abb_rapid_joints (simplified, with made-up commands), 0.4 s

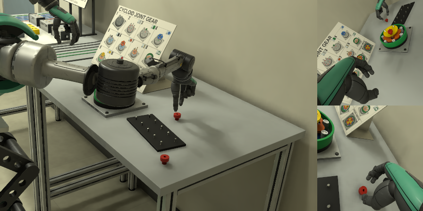R joints 90 55 -88 83 96 -50 -17, 612 -236 908, 0 0 -100, 76 65 0, 36, tips 15 21 124, 24 72 126, 6 72 125, -10 40 66, -21 39 59. L joints 122 88 -103 124 101 -62 -7, 431 262 1023, 0 0 -100, -74 67 0, 36, tips 15 -21 125, 24 -72 126, 6 -72 125, -10 -40 66, -21 -39 59. Torso joints 236. Base. Camera -217 -1182 1469, 56 71 -41, 80 -59 7
T_ROB_R: MoveAbsJ [90.3,54.9,-87.7,82.7,96.5,-49.8,-16.8], v10, fine, tool0;
T_ROB_R: g_MoveTo 35.8;
T_ROB_R: Set_thumb [15.1,21.3,124.0];
T_ROB_R: Set_index [23.6,72.3,125.5];
T_ROB_R: Set_middle [6.0,72.0,124.8];
T_ROB_R: Set_ring [-10.2,40.1,66.1];
T_ROB_R: Set_little [-21.0,38.9,59.5];
T_ROB_L: MoveAbsJ [122.0,88.3,-102.7,124.2,101.1,-62.1,-6.5], v10, fine, tool0;
T_ROB_L: g_MoveTo 36.0;
T_ROB_L: Set_thumb [15.3,-21.3,124.5];
T_ROB_L: Set_index [24.0,-72.5,125.5];
T_ROB_L: Set_middle [6.1,-72.3,124.7];
T_ROB_L: Set_ring [-9.8,-40.3,65.8];
T_ROB_L: Set_little [-21.5,-38.7,59.1];
Set_torso [235.6];
Set_base [0.0,0.0,0.0];

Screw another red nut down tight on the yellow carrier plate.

T_ROB_R: MoveAbsJ [87.3,54.5,-87.8,81.2,96.1,-47.1,-18.2], v80, fine, tool0;
T_ROB_R: g_MoveTo 36.2;
T_ROB_R: Set_thumb [15.2,21.0,124.0];
T_ROB_R: Set_index [23.3,72.5,124.9];
T_ROB_R: Set_middle [6.0,72.1,124.9];
T_ROB_R: Set_ring [-10.3,40.2,66.1];
T_ROB_R: Set_little [-20.8,38.9,59.8];
T_ROB_L: g_MoveTo 36.4;
T_ROB_L: Set_thumb [14.9,-21.6,124.4];
T_ROB_L: Set_index [24.0,-72.4,125.5];
T_ROB_L: Set_ring [-9.8,-40.3,65.9];
T_ROB_L: Set_little [-21.2,-38.8,59.2];
